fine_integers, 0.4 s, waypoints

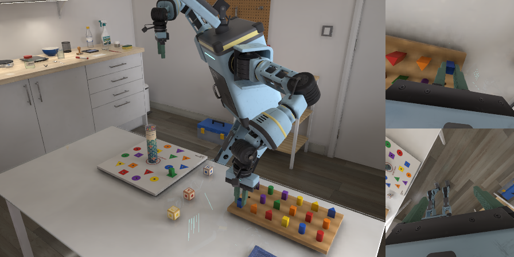R 361 -237 425, 0 0 -100, 0 -100 0, 110. L 223 642 44, 1 -1 -100, 62 -78 1, 18. Base. Camera 615 1527 778, -21 -88 -42, -97 24 -1
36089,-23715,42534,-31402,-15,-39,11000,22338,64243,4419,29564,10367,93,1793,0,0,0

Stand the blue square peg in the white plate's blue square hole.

36091,-23719,42531,-31402,-14,-39,11000,22371,64082,6619,29562,10375,97,0,9,-10,4
